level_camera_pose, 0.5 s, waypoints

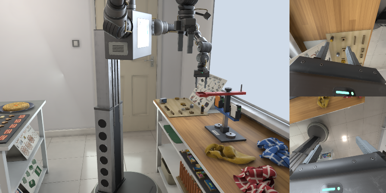R 166 71 1022, 0 100 0, 17 0 -98, 110. L 418 392 1757, 0 100 0, -99 0 15, 54. Base. Camera 629, 0 26 97, 100 0 0
R542518505500600500517500402110 L604598689500600500401500515054 B500500500

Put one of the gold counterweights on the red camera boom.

R541518505 L592619732500600500403500474057
